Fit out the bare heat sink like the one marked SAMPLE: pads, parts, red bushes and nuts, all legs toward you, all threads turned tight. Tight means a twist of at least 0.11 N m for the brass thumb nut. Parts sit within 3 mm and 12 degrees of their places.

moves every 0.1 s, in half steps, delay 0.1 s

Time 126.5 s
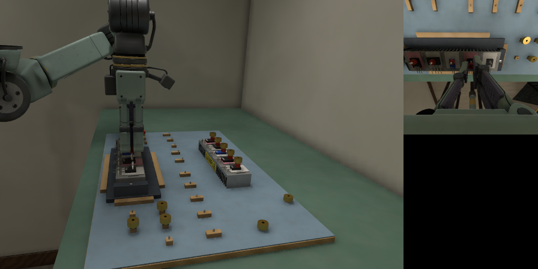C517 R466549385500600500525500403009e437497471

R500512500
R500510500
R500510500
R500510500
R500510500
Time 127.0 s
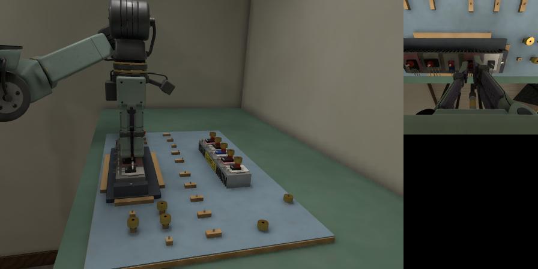C517 R466552385500600500525500403009e438498471

R500510500
R500508500
hold
R500502500
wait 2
R500500500500500500510
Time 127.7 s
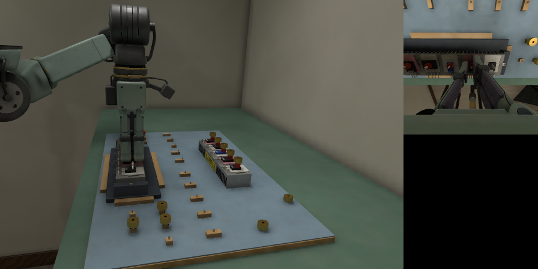C517 R466554385500600500525500403009e438499471

hold
hold
hold
R500498500
R500488500
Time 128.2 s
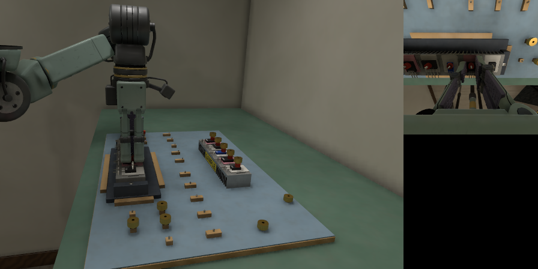C517 R466554385500600500525500403019e438499471

R500474503
R497462515
R495458532500500500505
R493472558
R491490577e442528549
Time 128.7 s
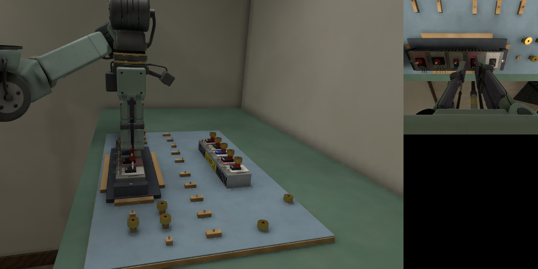C517 R466546389500600500525500403020e434497473

R489498591e433540554
R488500597
R487502598e409516543
R487504598e400502535
R485510599e395496526
